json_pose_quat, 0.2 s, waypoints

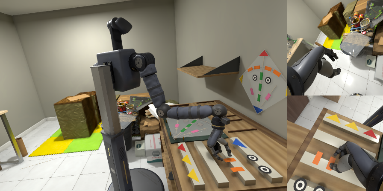R 78 -693 904, 7 -56 -82, -60 63 -48, 17, tips 15 25 125, 15 69 125, 6 44 74, -10 40 66, -21 39 59. L 400 439 1109, 0 0 -100, 0 -100 0, 33, tips 15 -23 125, 24 -71 126, 6 -71 125, -10 -40 66, -21 -39 59. Base. Camera -591 -859 1427, 67 69 -27, 69 -72 -11
{"right": {"position": [0.078, -0.693, 0.904], "rotation": [0.061, 0.316, -0.901, 0.290], "gripper": 0.017, "thumb": [0.015, 0.025, 0.125], "index": [0.015, 0.069, 0.125], "middle": [0.006, 0.044, 0.074], "ring": [-0.010, 0.040, 0.066], "little": [-0.021, 0.039, 0.059]}, "left": {"position": [0.400, 0.439, 1.109], "rotation": [0.001, -1.000, -0.001, -0.001], "gripper": 0.033, "thumb": [0.015, -0.023, 0.125], "index": [0.024, -0.071, 0.126], "middle": [0.006, -0.071, 0.125], "ring": [-0.010, -0.040, 0.066], "little": [-0.021, -0.039, 0.059]}, "base": [0.000, 0.000, 0.000]}

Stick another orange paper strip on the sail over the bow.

{"right": {"position": [0.082, -0.697, 0.893], "rotation": [0.065, 0.318, -0.900, 0.292], "gripper": 0.016, "thumb": [0.015, 0.025, 0.124]}, "left": {"position": [0.400, 0.440, 1.109], "index": [0.024, -0.070, 0.126], "middle": [0.006, -0.070, 0.125]}}
